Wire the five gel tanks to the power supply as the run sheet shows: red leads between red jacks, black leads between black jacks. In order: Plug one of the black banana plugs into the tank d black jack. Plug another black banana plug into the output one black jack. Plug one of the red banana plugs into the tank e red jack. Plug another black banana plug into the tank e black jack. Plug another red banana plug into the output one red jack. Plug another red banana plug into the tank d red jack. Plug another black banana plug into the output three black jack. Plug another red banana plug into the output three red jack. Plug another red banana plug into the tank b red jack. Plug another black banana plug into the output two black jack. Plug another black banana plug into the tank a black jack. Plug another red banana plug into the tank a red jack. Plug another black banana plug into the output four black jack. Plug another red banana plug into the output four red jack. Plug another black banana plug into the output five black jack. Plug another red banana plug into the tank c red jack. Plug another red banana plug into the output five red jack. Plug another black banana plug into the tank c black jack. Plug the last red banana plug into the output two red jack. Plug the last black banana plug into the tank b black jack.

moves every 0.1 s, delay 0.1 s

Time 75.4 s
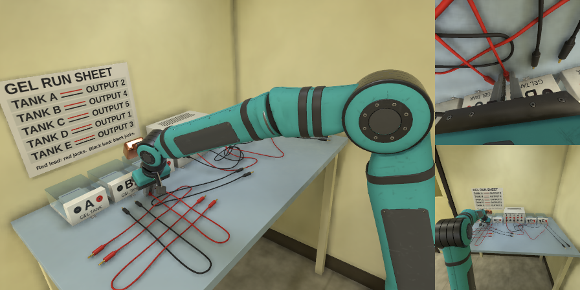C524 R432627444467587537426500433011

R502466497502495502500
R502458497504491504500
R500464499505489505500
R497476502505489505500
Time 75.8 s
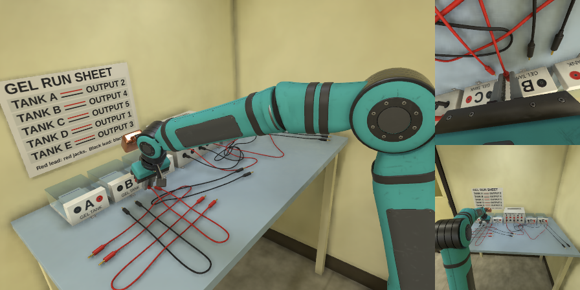C524 R432616443462585538430500429011

R496489503503492504500
hold
hold
hold
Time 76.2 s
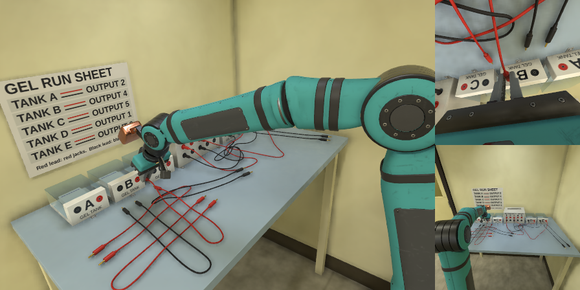C524 R431612444456582537436500423011

hold
hold
hold
R497507502
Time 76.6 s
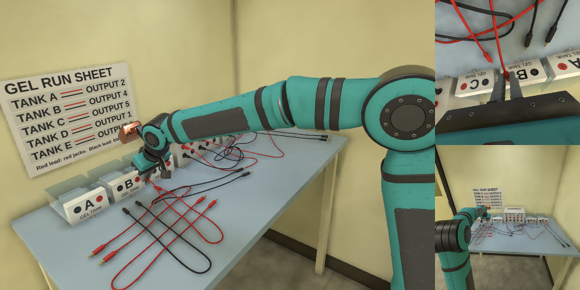C524 R431612444456582537436500423011

R494515504
R492516506499500499500
R492511506
R492504507
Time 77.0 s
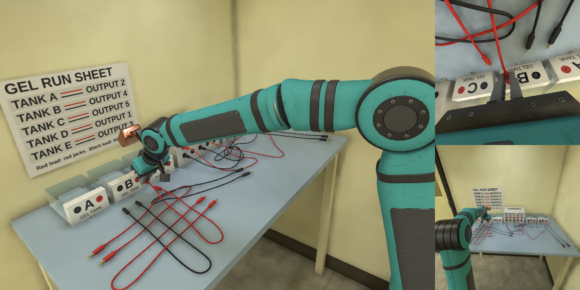C524 R429617446456582536436500423011

R491501507
R490499508
R489498509
R488499509
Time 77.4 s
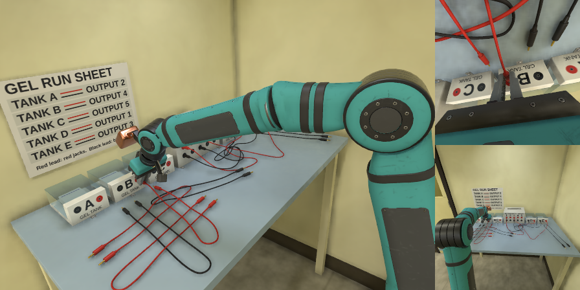C524 R425618448457583536436500423011

R490499508
hold
hold
hold
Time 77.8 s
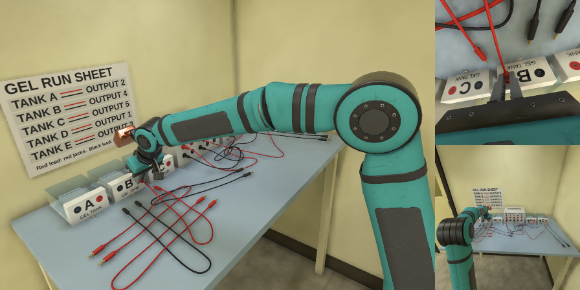C524 R424618450458583535436500423011

R498499501
R501499499
R501499498
hold
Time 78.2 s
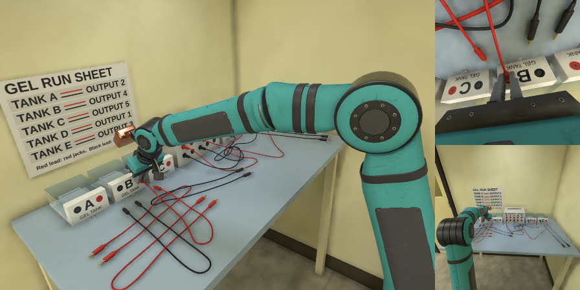C524 R424618450457583536436500423011

hold
R501499499500500500514
hold
hold
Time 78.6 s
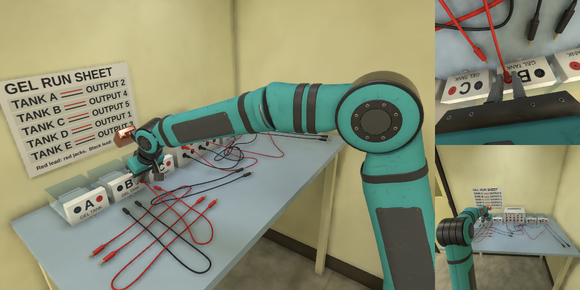C524 R424618449457582536436500423025

hold
R502497499
R504490497
R506482492
R507474479500501500500
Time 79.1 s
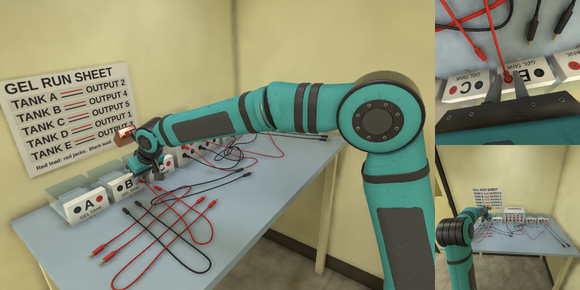C524 R425615448457582536436500423025

R505473465499502498500
R500482451498504497500
R495494443496505496500
R490509440496506495500
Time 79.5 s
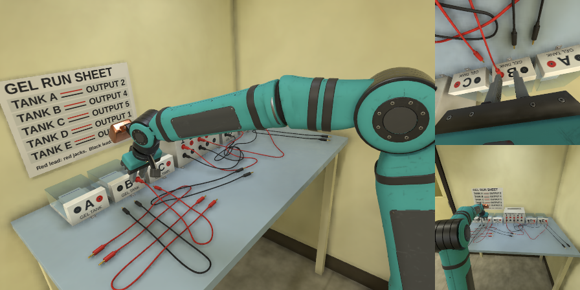C524 R425609435460584536433500426025

R487518444495506495500
R489523458496506496500
R492524475496505497500
R496524490
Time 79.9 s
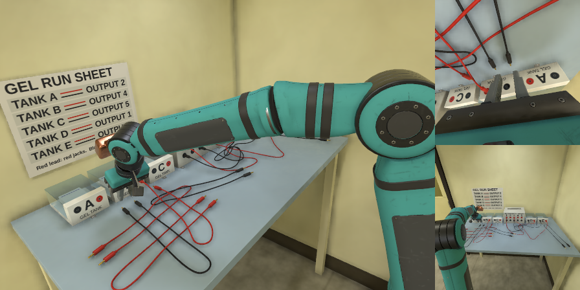C524 R421617419467588535428500431025

R497523498
R498522502
R498520503
R498516503
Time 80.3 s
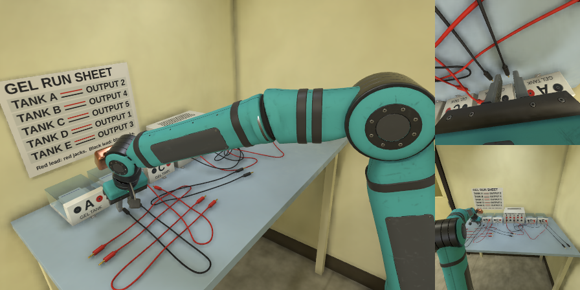C524 R420625420468588534427500431025

R499511502
hold
R501501500
hold
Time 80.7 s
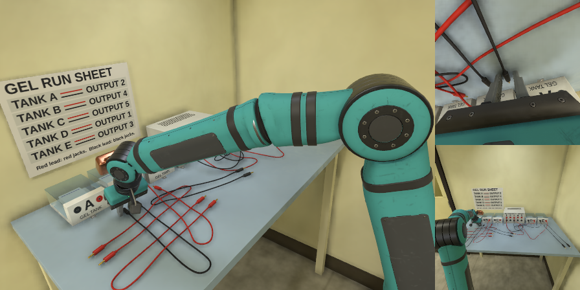C524 R419627420468588534428500431024

hold
R501499500500500500476
hold
hold
hold
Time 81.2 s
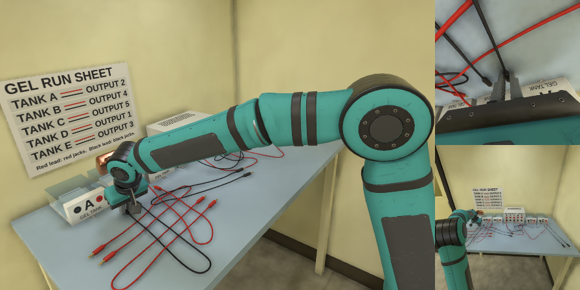C524 R419627420468588534428500431011

R501493500
R501482500
R505466504
R513450512
R525446525500499500500
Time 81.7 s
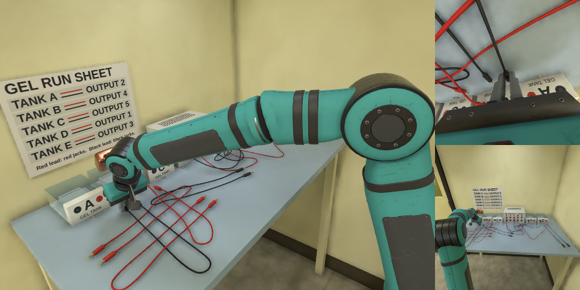C524 R420621421468588534428500431011

R538452539500498500500
R548463550
R553474556501497500500
R555481559501497500500
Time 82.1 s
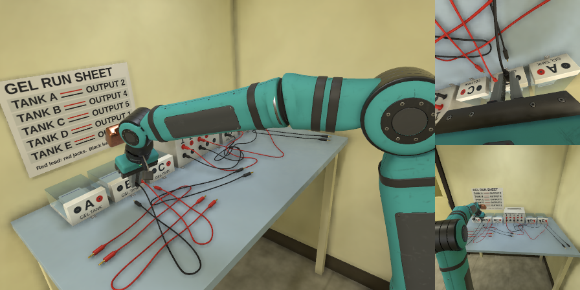C524 R434605436467588533429500429011

R556486560501497500500
R556489561501497501500
R555492562
R554495563501498501500
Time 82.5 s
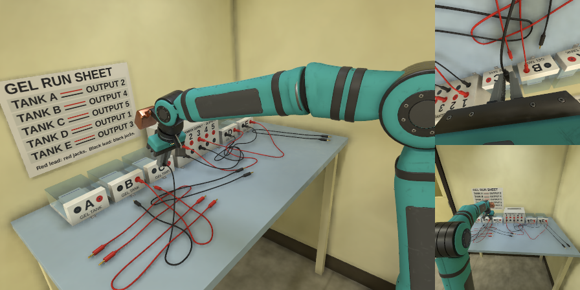C524 R453601456465588532432499427011

R553498564501497500500
R551502564501497500500
R548507566501497500500
R538514563501498500500
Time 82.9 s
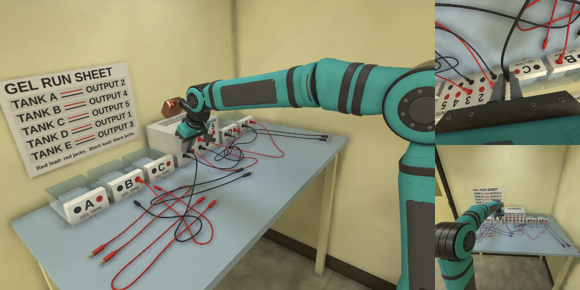C524 R470602477463587531435499424011

R524522558501498500500
R509525545
R498523530
R494516515
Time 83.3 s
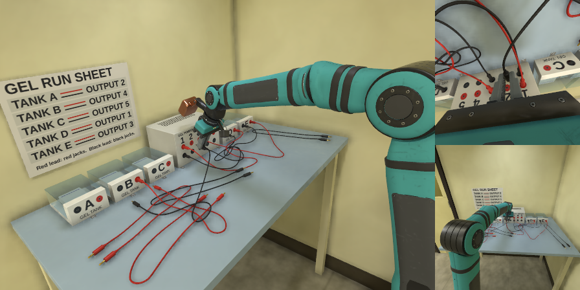C524 R475610494462587531436499423011

R495508506501500500500
hold
hold
hold
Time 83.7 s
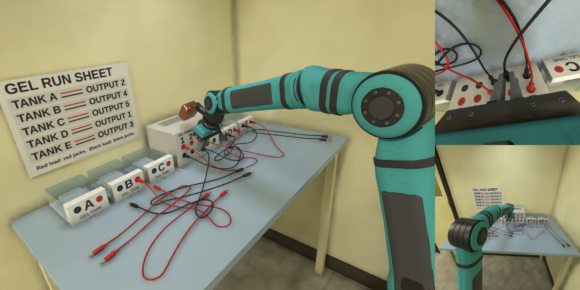C524 R474612496462587531436500423011

hold
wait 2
R500498498
hold
hold
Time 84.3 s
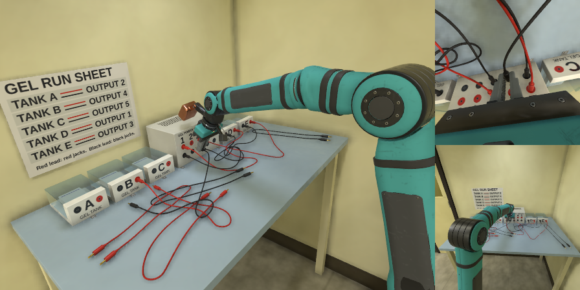C524 R474612496462587531436500423011

hold
R497507501
R494515504
R492516506
R492511506
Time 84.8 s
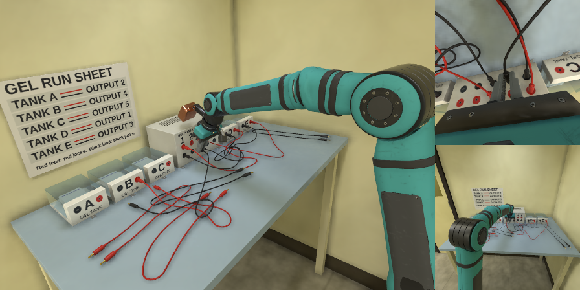C524 R473615497462587531436500423011

R492504506
R491500506
R489499507
R488498508
